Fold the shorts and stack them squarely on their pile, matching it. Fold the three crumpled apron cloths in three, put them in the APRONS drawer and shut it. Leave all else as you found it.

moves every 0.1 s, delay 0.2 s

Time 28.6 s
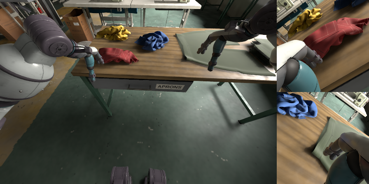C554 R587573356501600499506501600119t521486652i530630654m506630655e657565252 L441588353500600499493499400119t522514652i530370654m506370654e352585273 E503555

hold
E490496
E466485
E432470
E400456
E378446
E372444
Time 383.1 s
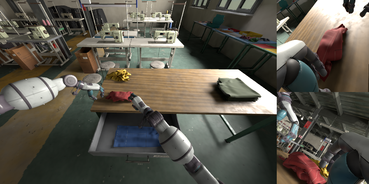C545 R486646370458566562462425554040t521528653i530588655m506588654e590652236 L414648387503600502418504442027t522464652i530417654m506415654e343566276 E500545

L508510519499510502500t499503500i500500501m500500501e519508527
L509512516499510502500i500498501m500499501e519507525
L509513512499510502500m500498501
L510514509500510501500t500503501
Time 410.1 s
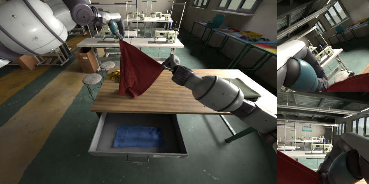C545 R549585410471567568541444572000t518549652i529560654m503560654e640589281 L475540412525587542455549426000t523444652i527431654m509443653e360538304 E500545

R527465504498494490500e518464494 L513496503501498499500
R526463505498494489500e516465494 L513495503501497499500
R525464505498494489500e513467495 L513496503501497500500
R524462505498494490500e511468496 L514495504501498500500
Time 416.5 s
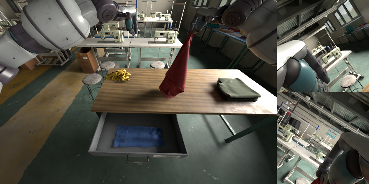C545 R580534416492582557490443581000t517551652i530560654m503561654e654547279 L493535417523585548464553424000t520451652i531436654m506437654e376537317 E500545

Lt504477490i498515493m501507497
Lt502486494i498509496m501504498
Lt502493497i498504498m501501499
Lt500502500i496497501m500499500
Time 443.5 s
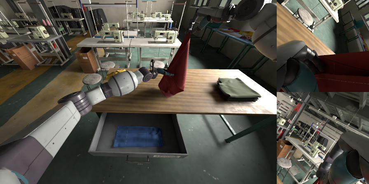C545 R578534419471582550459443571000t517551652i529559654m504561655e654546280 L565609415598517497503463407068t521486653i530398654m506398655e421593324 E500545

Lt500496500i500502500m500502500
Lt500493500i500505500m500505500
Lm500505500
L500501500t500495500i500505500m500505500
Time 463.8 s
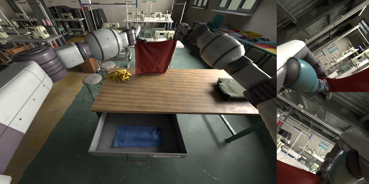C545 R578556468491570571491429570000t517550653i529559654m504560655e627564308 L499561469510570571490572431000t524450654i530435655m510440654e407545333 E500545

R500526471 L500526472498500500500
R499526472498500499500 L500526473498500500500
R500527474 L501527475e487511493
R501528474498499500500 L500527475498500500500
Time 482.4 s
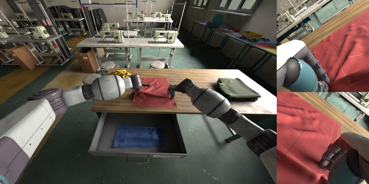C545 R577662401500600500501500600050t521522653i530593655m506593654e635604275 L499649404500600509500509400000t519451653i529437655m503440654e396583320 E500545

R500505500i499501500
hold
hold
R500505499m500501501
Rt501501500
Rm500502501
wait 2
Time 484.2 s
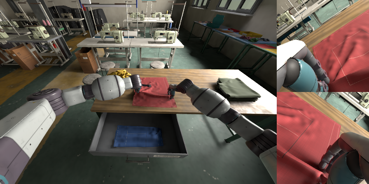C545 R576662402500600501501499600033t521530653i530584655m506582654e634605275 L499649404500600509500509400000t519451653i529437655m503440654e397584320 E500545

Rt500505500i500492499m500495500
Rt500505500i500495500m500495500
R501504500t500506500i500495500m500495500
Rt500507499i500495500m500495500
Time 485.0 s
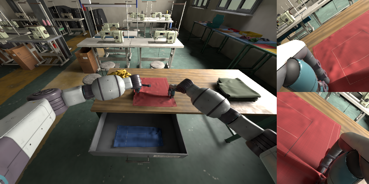C545 R577662402500600500501500600009t521540653i530569655m506570655e635604275 L499649404500600509500509400000t519451653i529437655m503440654e397584320 E500545

Rt500507500i500493499m500495500
Rm500494500
Rt500508499
Rt501512497i499492498m500496498
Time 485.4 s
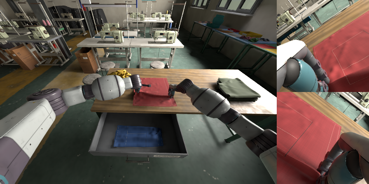C545 R576662402500600500501500600001t521543654i530563655m506565655e635605275 L499648404500600509500509400000t519451653i529437655m503440654e397584320 E500545

Rt503527490i498483493m501492495
R501505500t505539483i498475489m501487493
Rt506542481i499472487m501486493
hold
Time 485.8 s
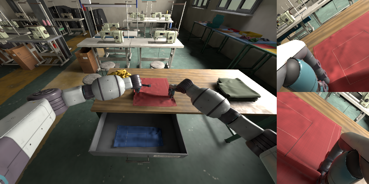C545 R576662401500600500501500600000t520545654i528564655m506563655e635605275 L499649404500600509500509400000t519451653i529437655m503440654e397584320 E500545

hold
R500505499
hold
hold
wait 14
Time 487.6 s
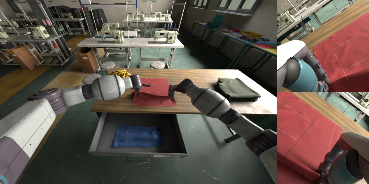C545 R576662402500600500501500600000t521545654i530562655m503560654e635605275 L499649404500600509500509400000t519451653i529437655m503440654e397584320 E500545

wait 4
R501494500501500500500
R501487500503500500500
R502480501504500500500
R502478501504500500500
R502477501504500500500
R500480500504500500500
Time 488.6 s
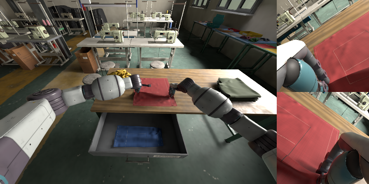C545 R577656402500600504501496600000t521545654i530562655m503560654e637603274 L499648403500600509500509400000t519451653i529437655m503440654e396583319 E500545

R500488500
hold
hold
hold
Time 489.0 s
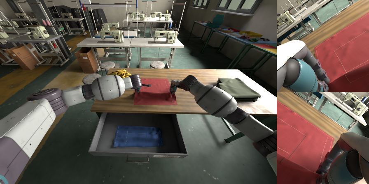C545 R577649402500600509501491600000t521545654i530562655m503560654e638602273 L499648404500600509500509400000t519451653i529437655m503440654e396583320 E500545

R500500500
hold
R500498501 L500498500
R500492502501499500500 L500492501501501500500
R501485504502499500500 L500485503502501500500
R501478505503498500500 L500479504503502500500
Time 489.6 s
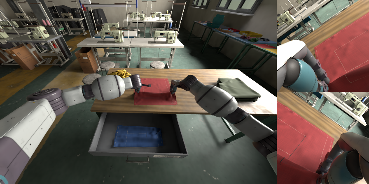C545 R577648402500600509500491600000t521545654i530562655m503560654e638601273 L499648404500600509500509400000t519451653i529437655m503440654e396583320 E500545

R500473506504498500500e506489503 L500474505504502500500
R500468507505497500500 L500470506504502500500e494485503
R500465507505497501500 L500467505505503500500e494483503
R501464507505497501500 L500464505505503500500e493484502
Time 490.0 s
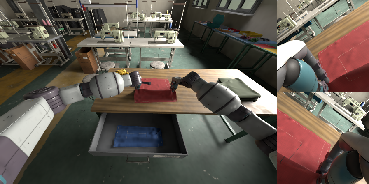C545 R577640404500599513498487599000t521545654i530562655m503560654e639599274 L499640405501599513497513401000t519451653i529437655m503440654e395581320 E500545

R501464505505498500500 L500465504505503500500e494486502
R500464504505498500500 L500464504505502500500e495486502
R500462504505499501500 L499463502505501500500e495485502
R499463502505500501500 L499462501505500500500e495485502
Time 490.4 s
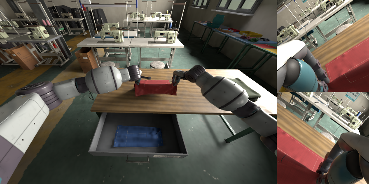C545 R578626407499598520494480598000t521545654i530562655m503560654e642594275 L500626408501598520493520402000t519451653i529437655m503440654e392574321 E500545

R498464499505500500500 L497463499505500500500e494486501
R497464498505500500500 L496464498505500500500e493486500
R494463496505500501500 L494464496505500500500e491486498
R491466493505500501500 L492466493505500499500e489488496
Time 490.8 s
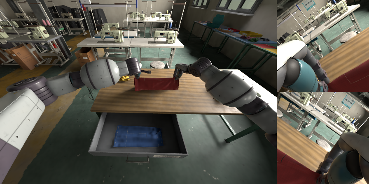C545 R577611408498596527494473596000t521545654i530562655m504560654e644590275 L499610409502596527493527404000t519451653i529438655m503440654e390568322 E500545

R488468491505500500500 L488468491505500499500e485488494
R485470488505500500500 L484470489504500500500t507464483e481489491
R481472486505500500500 L482473486504501500500e479490489
R479474483505501500500 L479474484504501500500e476490486
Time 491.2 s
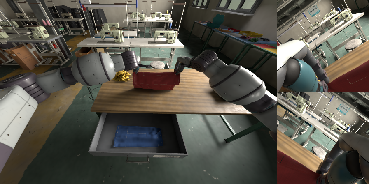C545 R574596406498594534494466594000t521545654i530562655m504559654e645587276 L496596407503594534493534406000t519451653i529437655m503440654e385563320 E500545

R476479481504501500500 L476479482504500500500e474492483
R475480479504501500500 L475481481505500499500e473493481
R475483477504500500500 L475484479504501499500e472494479
R474489475503500500500 L474488477503501500500e472496477
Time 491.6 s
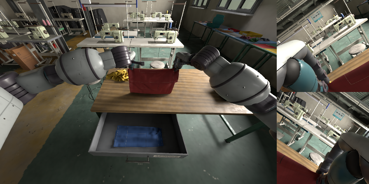C545 R565585400498591541495459591000t521545654i530562655m504559654e645587277 L487585401503592540492540409000t519451653i529437655m503440654e375559315 E500545

R475489475503501500500 L474489476503500500500e472495475
R475493474502501500500 L475493475503500500500e473496474
R475497473502500500500 L476497475e474497474
R475499472502500500500 L476499474501501500500e476497473
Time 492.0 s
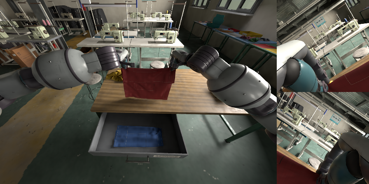C545 R555579390498589546495454589000t521545654i530562655m504559654e643588278 L477579392504589546492546411000t519451653i529437655m503440654e364557305 E500545

R478499473502501500500 L478500475502501500500e476498472
R480501475 L480501476e478498473
R483501479501500500500 L483501480501500500500
R487502483 L487502484
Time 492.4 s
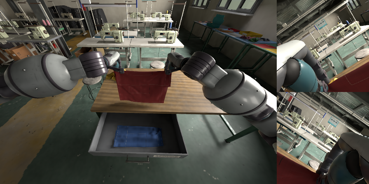C545 R545578379498587549496451587000t521545654i530562655m504559654e640591279 L467578381505587548491548413000t519451653i529437655m503440654e353556294 E500545

R492502489 L492502489500500500500
R496501495
R499501499500501500500
hold
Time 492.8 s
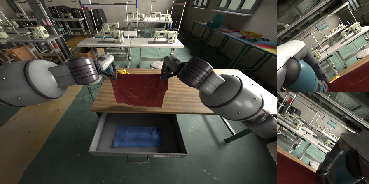C545 R539578372498587550496450587000t521545654i530562655m504559654e638594280 L461578375505587549491550414000t519451653i529437655m503440654e347556286 E500545

R500500500500500500500
R500499500
hold
hold
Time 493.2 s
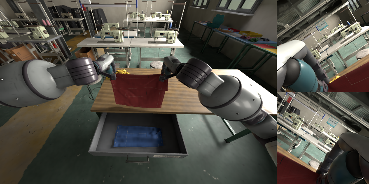C545 R539579372498587550497450587000t521545654i530562655m504559654e638594280 L461579374505587549491550414000t519451653i529437655m503440654e347556286 E500545

hold
hold
hold
hold
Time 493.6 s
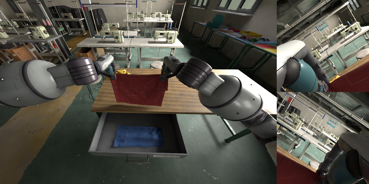C545 R539578372498587550497450587000t521545654i530562655m504559654e638594280 L461578374505587549491549414000t519451653i529437655m503440654e347556286 E500545

hold
hold
hold
hold
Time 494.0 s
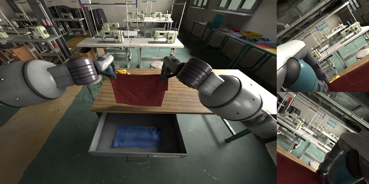C545 R539578372498587550497450587000t521545654i530562655m504559654e638594280 L461578374505587549491549414000t519451653i529437655m503440654e347556286 E500545

hold
hold
hold
hold
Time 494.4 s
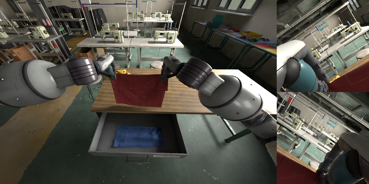C545 R539579372498587550497450587000t521545654i530562655m504559654e638594280 L461578374505587549491549414000t519451653i529437655m503440654e347556286 E500545

hold
hold
hold
hold
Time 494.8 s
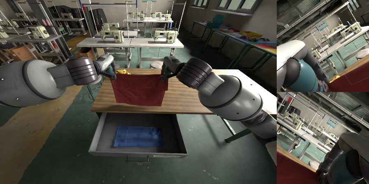C545 R539579372498587550497450587000t521545654i530562655m504559654e638594280 L461578374505587549491549414000t519451653i529437655m503440654e347556286 E500545

hold
hold
hold
hold
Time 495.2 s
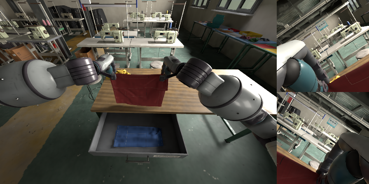C545 R539579372498587550497450587000t521545654i530562655m504559654e638594280 L461578374505587549491549414000t519451653i529437655m503440654e347556286 E500545

hold
hold
R499505502 L499505501501500500500
R499510503 L499511503
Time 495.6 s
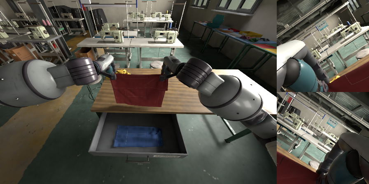C545 R539579372498587550497450587000t521545654i530562655m504559654e638594280 L461578374505587549491549414000t519451653i529437655m503440654e347556286 E500545

R499514506 L499515506
R500514510 L499515510
R500513517 L499514516
R500511522 L500512521e504503506
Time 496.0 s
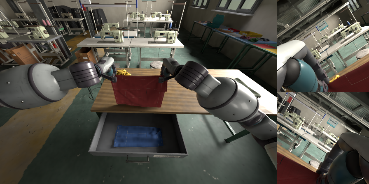C545 R539582374498587550497450587000t521545654i530562655m504559654e637596280 L461583376505587550491550414000t519451653i529437655m503440654e347558286 E500545

R500509525 L501510525e506502509
R500509525 L500509526e506503508
R500510524500500500500 L500510525e507505508
R500509524 L500509524500500499500e507504508
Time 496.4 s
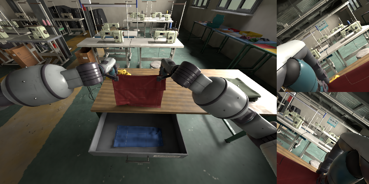C545 R539587382498587550497450587000t521545654i530562655m504559654e635598281 L461588385505587550491550414000t519451653i529437655m503440654e349559288 E500545

R500511523499500500500 L500512523499500500500
R500512523 L499512523499500500500
R500513522 L500513522
R500515521500500500500 L500514521
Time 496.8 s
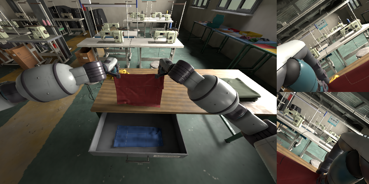C545 R539591392498588548497452588000t521545654i530562655m504559654e632599284 L461592395505587549491549413000t519451653i529437655m503440654e352561292 E500545

R500515520e495503504 L500516520500500500500
R500516519500500500500 L500517519
R500517519 L499518519499500500500e507505507
R500519518 L500518519e507504507
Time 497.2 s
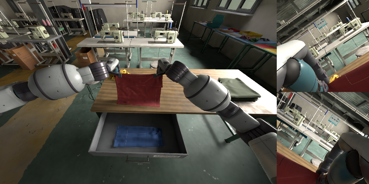C545 R539597401498588548497452588000t521545654i530562655m504559654e629601286 L461599404505588548491548413000t519451653i529437655m503440654e355564295 E500545

R500519518500500500500 L500517519
R500519518499500500500 L500519518500500500500
R500518518 L500519518
R500518518 L500519518500500500500
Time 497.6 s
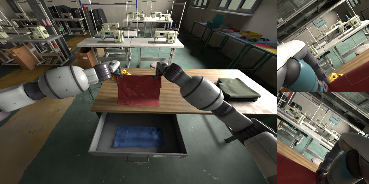C545 R539605409498588547496453588000t521545654i530562655m504559654e626603287 L461606411505588547491547412000t519451653i529437655m503440654e359566298 E500545

R500520517500500500500 L500520517499500500500
R500520517 L500519517e509505507
R500520516500500500500 L500519517
R501519516 L500518517500500500500
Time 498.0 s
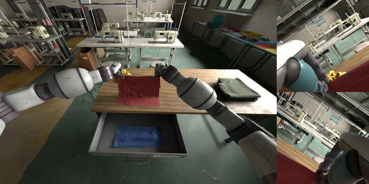C545 R539613416499589546496454589000t521545654i530562655m504559654e622605289 L461614418505589546491546412000t519451653i529437655m503440654e363570300 E500545

R500518515500500500500e494502505 L500518514
R500516513 L500515513
R500512510 L499512510
R500508507 L501508507
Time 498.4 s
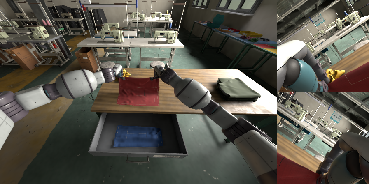C545 R539621422499589546496454589000t521545654i530562655m504559654e619607290 L461622425505589545491546411000t519451653i529437655m503440654e367573303 E500545

R500504504 L500504504
L500502501
hold
hold
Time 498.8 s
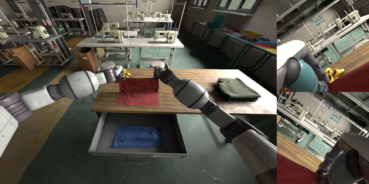C545 R539624425499589546496454589000t521545654i530562655m504559654e617608291 L461625428505589545491546412000t519451653i529437655m503440654e369575304 E500545

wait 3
R501500495 L501500497
R502500490499501500500 L502500493500501500500
R503500485 L503500489
R503500482500502501500 L503500486500501500500e494497495
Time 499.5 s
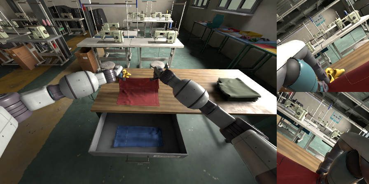C545 R539624424499589546496454589000t521545654i530562655m504559654e617608291 L461625427505589546491546412000t519451653i529437655m503440654e369575304 E500545

R503503479 L502503484500501500500
R501505479500502500500 L501505482500502500500
R500509478501501500500 L500510481500502500500
R499511478501501500500 L500511481501502500500
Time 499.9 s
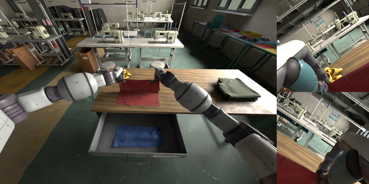C545 R540625418499589546499454589000t521545654i530562655m504559654e620610287 L462626422506589546489546412000t519451653i529437655m503440654e366575302 E500545

R500513478501501500500e508507484 L500512481502501500500
R500511478e508505485 L500511480
R500510478502500499500e508506484 L500511478501500500500
R499510478e507507483 L500510478502500500500
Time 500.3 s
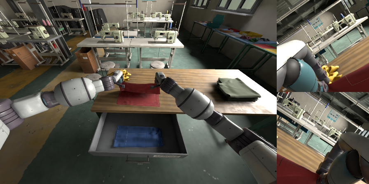C545 R540629408499588547500453588000t521545654i530562655m504559654e623613280 L462630414507588547487547413000t519451653i529437655m503440654e363578297 E500545

R499511478502500500500e506507483 L499512477
R499511478e506506483 L498511478501500499500
R499513479501500500500 L499512480501500499500
R498515480501500500500 L500514481502500500500
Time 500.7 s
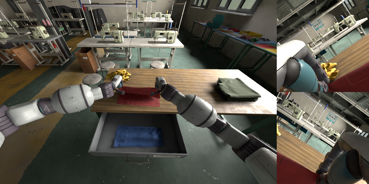C545 R540633399500587549500451587000t521545654i530562655m504559654e626616273 L462634405507587549487549414000t519451653i529437655m503440654e360582292 E500545

R499516482501500500500 L499516482e496508489
R499516483502500500500 L499517482502500500500e496507489
R499515484 L499515484
R499516486 L499516486501500500500
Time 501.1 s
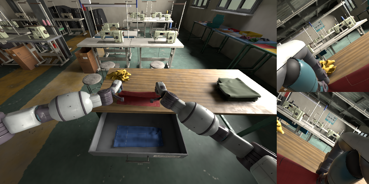C545 R539638391500586551500449586000t521545654i530562655m504559654e627619266 L461640397507586550488551415000t519451653i529437655m503440654e357585287 E500545

R499511490501500500500 L499511490
R500509493 L500510493
R500505496 L500505496
hold
